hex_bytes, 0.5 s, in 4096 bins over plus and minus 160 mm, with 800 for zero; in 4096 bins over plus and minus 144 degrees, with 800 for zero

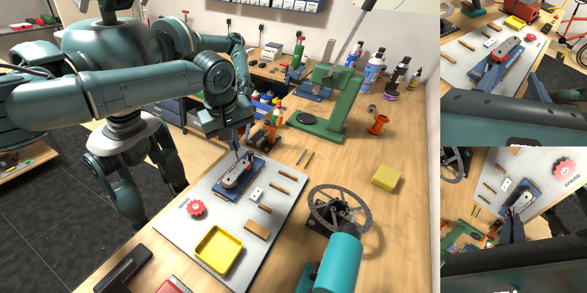R 45 347 432, 26 94 21, -92 31 -25, 3. L 69 460 615, -17 46 -87, -98 0 20, 60. Base. Camera 557, 2 64 77, 100 -3 0

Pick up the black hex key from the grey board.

7808088437718658CBFF3800800800800800800742800800800
